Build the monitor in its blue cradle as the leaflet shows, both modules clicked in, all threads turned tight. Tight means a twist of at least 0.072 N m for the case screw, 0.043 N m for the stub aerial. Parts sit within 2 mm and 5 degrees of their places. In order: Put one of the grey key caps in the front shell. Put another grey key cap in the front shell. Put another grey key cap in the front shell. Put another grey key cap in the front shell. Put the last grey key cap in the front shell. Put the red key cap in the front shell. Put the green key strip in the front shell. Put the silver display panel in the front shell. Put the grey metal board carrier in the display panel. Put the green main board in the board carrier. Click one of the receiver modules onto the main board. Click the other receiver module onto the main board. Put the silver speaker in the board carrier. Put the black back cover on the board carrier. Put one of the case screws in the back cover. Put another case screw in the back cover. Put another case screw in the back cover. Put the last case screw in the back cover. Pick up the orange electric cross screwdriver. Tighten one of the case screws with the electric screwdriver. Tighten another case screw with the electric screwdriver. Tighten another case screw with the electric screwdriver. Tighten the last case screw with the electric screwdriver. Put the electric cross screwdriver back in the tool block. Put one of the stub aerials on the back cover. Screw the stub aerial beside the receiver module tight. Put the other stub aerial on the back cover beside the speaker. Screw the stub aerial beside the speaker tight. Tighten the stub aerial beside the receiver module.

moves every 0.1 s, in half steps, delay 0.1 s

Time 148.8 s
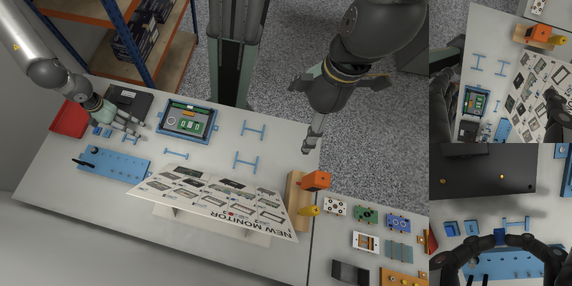C570 R408678336500600500596500473010t500485629i523604628m500512630r477603628e370559378 L545603304500600500491500400126t500576645i523426647m500426647r477426647e613510319

R601498504e537518438
R603498503
R601498504
R602500506
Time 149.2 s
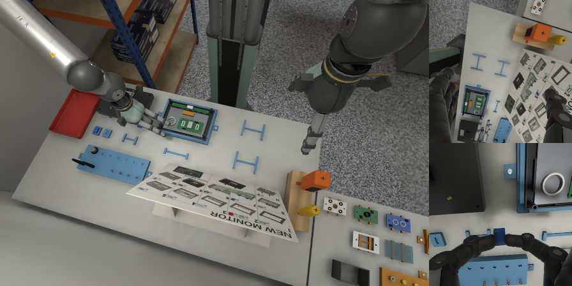C570 R433678336500600500596500473010t500485629i523604628m500512630r477603628e379564365 L545603304500600500491500400126t500576645i523426647m500426647r477426647e613510319

R604500505
R604498505e569524435
R599498504
R601498504
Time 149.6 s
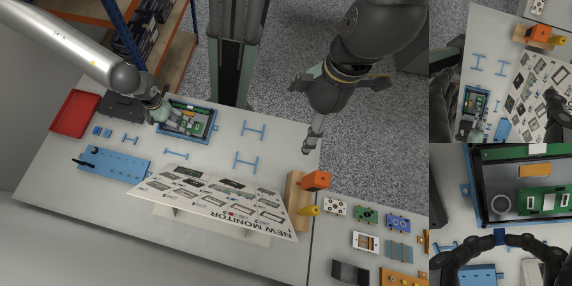C570 R453678337500600500596500473010t500485629i523604628m500512630r477603628e393569351 L545603304500600500491500400126t500576645i523426647m500426647r477426647e613510319

R600500506
R595504505
R569520505
R540530503500500500500e544522486
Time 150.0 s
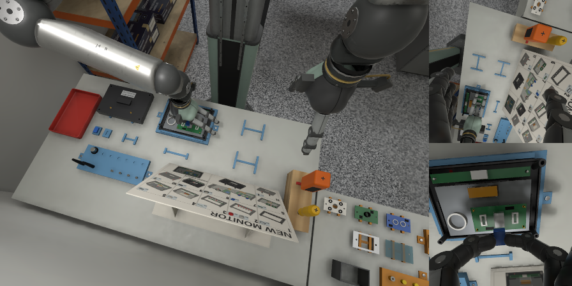C570 R474679337500600500596500473010t500485629i523604628m500512630r477603628e410576343 L546603304500600500491500400126t500576645i523426647m500426647r477426647e613510319

R515520503
R502506502
hold
hold
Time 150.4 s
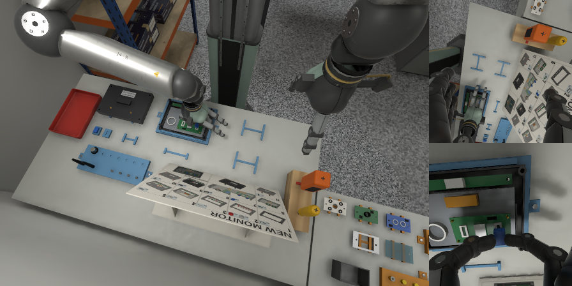C570 R477683337500600500596500473010t500485629i523604628m500512630r477603628e412578342 L545603304500600500491500400126t500576645i523426647m500426647r477426647e613510319

hold
hold
R498498502
R497498503
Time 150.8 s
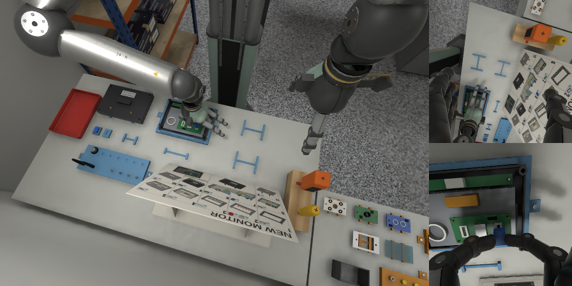C570 R477683337500600500596500473010t500485629i523604628m500512630r477603628e412578342 L546603304500600500491500400126t500576645i523426647m500426647r477426647e613510319

hold
hold
hold
R497510503500502500500
